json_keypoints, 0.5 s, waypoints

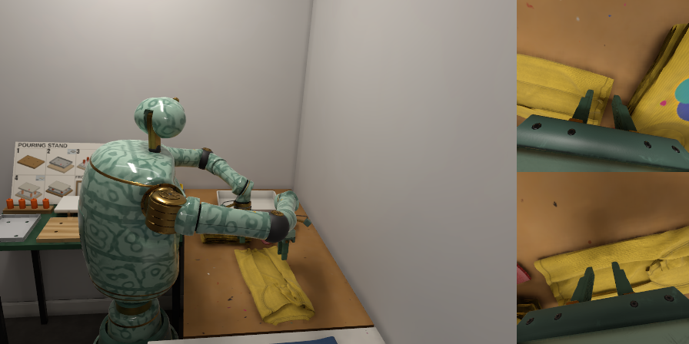R 537 -68 66, -1 -5 -100, -10 -99 5, 33. L 425 80 72, -2 -12 -99, 13 99 -12, 34. Base. Camera -102 -1266 878, 37 86 -34, 93 -37 7
{"right": {"points": [538.5, -62.1, 185.7, 539.9, -42.1, 64.5, 534.7, -94.5, 67.2]}, "left": {"points": [426.9, 93.7, 190.8, 427.9, 106.6, 68.4, 421.1, 53.0, 74.8]}, "base": [0.0, 0.0, 0.000]}

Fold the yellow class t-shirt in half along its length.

{"right": {"points": [541.0, -37.5, 190.6, 542.4, -19.8, 69.0, 537.2, -72.2, 72.8]}, "left": {"points": [426.8, 93.5, 190.9, 427.8, 106.4, 68.5, 421.0, 52.8, 74.9]}, "base": [0.0, -0.1, 0.000]}
